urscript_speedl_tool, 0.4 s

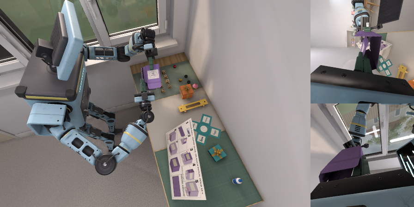R -117 724 550, -10 -37 92, -98 -12 -15, 1. L -62 692 614, 10 37 -92, 6 93 38, 0. Base. Camera 1142, -5 87 48, 100 6 0

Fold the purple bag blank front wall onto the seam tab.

speedl(in_tool([0.000, 0.000, 0.000, 0.00, 0.00, 0.00]), a=5) # right
rq_move(254) # right
speedl(in_tool([0.012, 0.017, 0.000, 0.00, 0.00, -0.85]), a=5) # left
rq_move(255) # left
set_base([0.000, 0.000, 0.000])
